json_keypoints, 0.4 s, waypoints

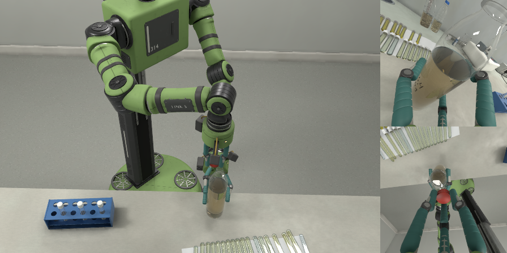R 595 -216 1163, -1 0 -100, -33 -94 0, 30. L 611 -227 1002, 61 -77 -18, -29 -43 85, 80. Camera 1019 -744 1962, -50 50 -70, 70 72 2
{"right": {"points": [596.3, -215.9, 1283.5, 603.7, -192.1, 1163.4, 586.9, -239.7, 1163.6]}, "left": {"points": [537.8, -135.0, 1024.5, 596.8, -248.9, 1045.0, 625.6, -205.7, 959.9]}}

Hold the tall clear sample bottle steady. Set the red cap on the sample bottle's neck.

{"right": {"points": [602.9, -200.5, 1285.4, 609.0, -178.5, 1165.5, 597.4, -221.6, 1165.3]}, "left": {"points": [534.7, -132.8, 1022.1, 594.3, -245.6, 1041.8, 622.6, -204.8, 960.7]}}
